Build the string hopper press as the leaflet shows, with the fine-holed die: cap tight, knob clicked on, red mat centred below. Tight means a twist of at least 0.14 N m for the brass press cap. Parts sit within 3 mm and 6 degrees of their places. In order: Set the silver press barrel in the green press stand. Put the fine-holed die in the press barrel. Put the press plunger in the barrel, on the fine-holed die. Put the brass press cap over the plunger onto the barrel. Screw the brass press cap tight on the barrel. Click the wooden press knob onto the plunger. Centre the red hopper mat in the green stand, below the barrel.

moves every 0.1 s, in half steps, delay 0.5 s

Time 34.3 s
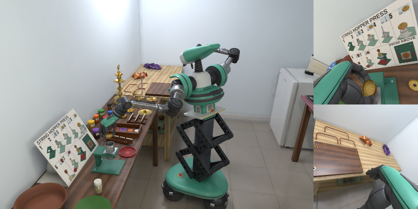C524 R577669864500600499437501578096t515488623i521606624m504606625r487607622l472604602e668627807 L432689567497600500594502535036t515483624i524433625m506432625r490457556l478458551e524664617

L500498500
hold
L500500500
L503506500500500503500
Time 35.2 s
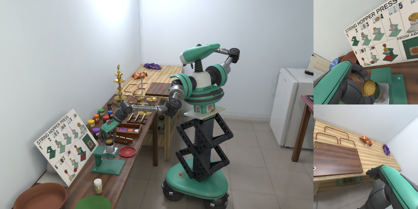C524 R577669864500600499437501578096t515488623i521606624m504606625r487607622l472604602e668627807 L432693565497600499593503536036t515483624i524433625m506432625r490457556l478458551e524666617

hold
Lt498507500i500496500m500496500
Lt496514500i500493501m501495501
Lt496512500i500493501m501493502
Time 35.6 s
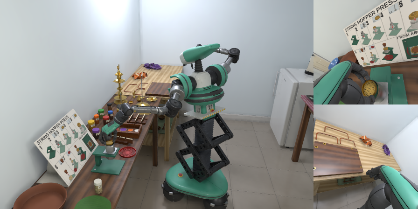C524 R577669864500600499437501578096t515488623i521606624m504606625r487607622l472604602e668627807 L432695564496600500593504536036t515483624i524433625m506432625r490457556l478458551e524667617

Lt497514499i500493501m500493502
Lt498511499i499493501m499493502
Lt498509499i498493500m498493501
Lt499508499i498493500m499493501
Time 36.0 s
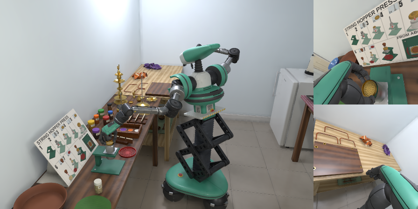C524 R577669864500600499437501578096t515488623i521606624m504606625r487607622l472604602e668627807 L432695564496600500593504536048t512492625i524428626m506429625r490457556l478458551e524667617

Lt499508499i499493500m499493501
Lt499508498i499493500m499493501
Lt498509497i500493500m499493501
Lt498511495i500493499m500493500
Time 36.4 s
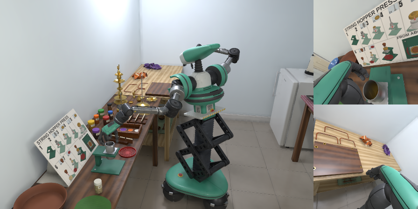C524 R577669864500600499437501578096t515488623i521606624m504606625r487607622l472604602e668627807 L432695564496600500593504536070t509505624i522420627m505420628r490457556l478458551e524667617

Li500493499m500492500
L500496500t508493503i502497499m502494496r500503510l501503509
L498482499504496501500t508484506i502505500m502501497
L497470497513492503500t507479505i502510499
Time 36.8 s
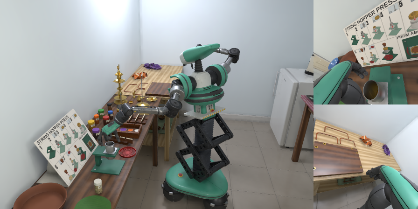C524 R577669864500600499437501578096t515488623i521606624m504606625r487607622l472604602e668627807 L432695564496600500593504536089t508515621i521411627m504411629r490457556l478458551e524667617

L492476493528482511500t502482502i501510500m500509499
L485488490540470518500t501487500i500510499m500511499
L485496487544466522500t500488500i500512500m500512500
L485498490543468524500t500488500i500512500m500512500
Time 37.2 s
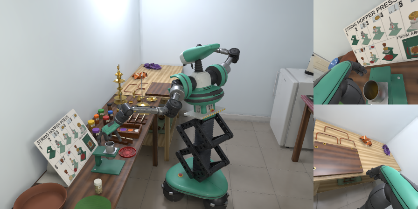C524 R577669864500600499437501578096t515488623i521606624m504606625r487607622l472604602e668627807 L432693564496600501593504537091t513513622i523408626m506406626r490460563l479461558e524666617

L491500492533476520500t500488500i500512500m500512500
L494500495521484513500t500489500i500505500m500512500
L497498497510492506500t500490500i500505500m500507500
Lt500490500i500503500m500505500
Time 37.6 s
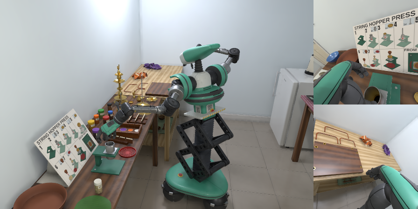C524 R577669864500600499437501578096t515488623i521606624m504606625r487607622l472604602e668627807 L429690563481595525584502555058t515493624i524422625m506418625r490460566l479461560e518665619

L500500500t500499500i500502500
Lt501495499i499505499m500506499r500499499l500499498
Lt500497500i500501500m500502500r501500500l500499500
Lt500495499m500501499
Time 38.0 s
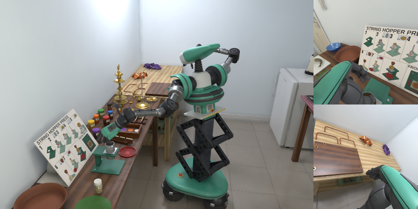C524 R577669864500600499437501578096t515488623i521606624m504606625r487607622l472604602e668627807 L427690563467587538576500565033t515480624i524432625m506431625r490460566l479461560e517668619

Lt500491498i500503499m500503499r500500498l501500499
L501500498t500501500i500499500m500499500r499500500l501500500
Lt500496500i500502500m500502500r500500499l500500499
L500500500t500503501i500497501m500498501r500500501l500500501
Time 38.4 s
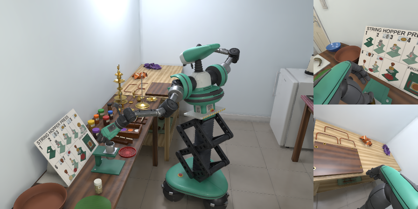C524 R577669864500600499437501578096t515488623i521606624m504606625r487607622l472604602e668627807 L427690563467587538576500565021t515473624i523437625m506436625r490460566l478461559e517668619

Lr500500501
hold
L499500510
L499500531498502499500
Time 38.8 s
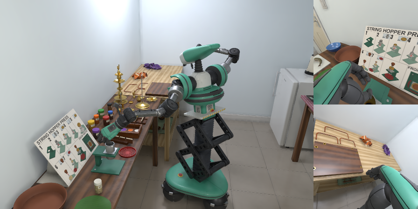C524 R577669864500600499437501578096t515488623i521606624m504606625r487607622l472604602e668627807 L427690562467587538576500565017t515469624i524437625m506437625r490460565l479461559e517668619

L497500558497506497500
L496502584495508496500
L494502601495510496500
L496504608495512496500
L495504610495512496500
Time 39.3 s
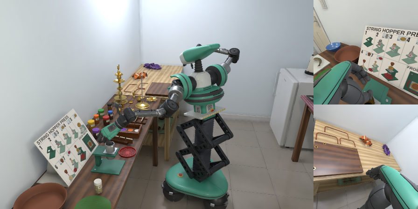C524 R577669864500600499437501578096t515488623i521606624m504606625r487607622l472604602e668627807 L427690567468587537576500565020t515471624i523435625m506436625r490460566l479461560e520670619

L495504610494512495500
L495504610494512495500
L495504610495512496500
L495502610495512496500e500510503
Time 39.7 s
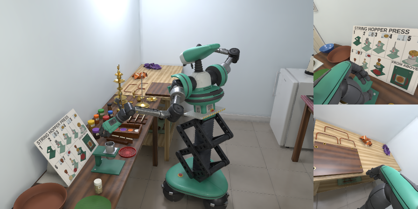C524 R577669864500600499437501578096t515488623i521606624m504606625r487607622l472604602e668627807 L426691586473589536580501560021t515471624i523435625m506436625r490460566l479461560e530677618

L495504610494512495500e495510503
L493504608494512495500
L493502608495510496500
L496504608495510496500
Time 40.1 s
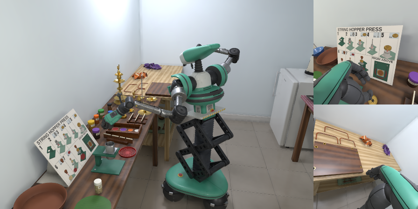C524 R577669864500600499437501578096t515488623i521606624m504606625r487607622l472604602e668627807 L425692610478592533585501553021t515471624i523435625m506436625r490460566l479461560e535679618

L496504608494512495500e472488499
L495504610493512496500e462488501
L495504610494512498500e454486505
L495504610494512498500e449488506
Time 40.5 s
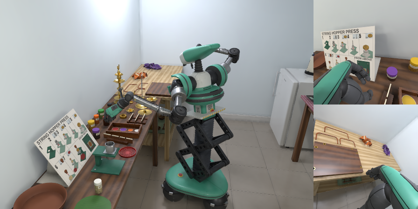C524 R577669864500600499437501578096t515488623i521606624m504606625r487607622l472604602e668627807 L424693634484594531589501546021t515471624i523435625m506436625r490460566l479461560e533679619

L495502610494510498500e441482510
L496504608494510498500e434478515
L496504608494512498500e430472519
L495506610493512496500e424472524
